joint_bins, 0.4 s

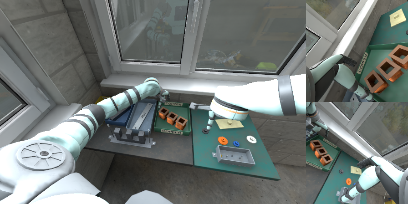R joints 122 34 -110 110 -129 70 -89, 462 6 303, 0 0 -100, 100 0 0, 81, tips 13 -10 103, 18 89 104, 3 90 105. L joints 44 43 -35 77 63 -67 39, 609 270 141, 1 0 -100, -99 17 -1, 81, tips 13 10 103, 17 -88 105, 3 -89 105. Torso joints 309. Base. Camera 100 43 683, 62 37 -69, 49 -87 -3

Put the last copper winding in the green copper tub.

128 128 128 128 128 128 128 255 128 128 128 128 128 128 128 128 128 107 173 146 195 158 97 156 255 128 128 128 128 128 128 128 128 128 128 128 128 128
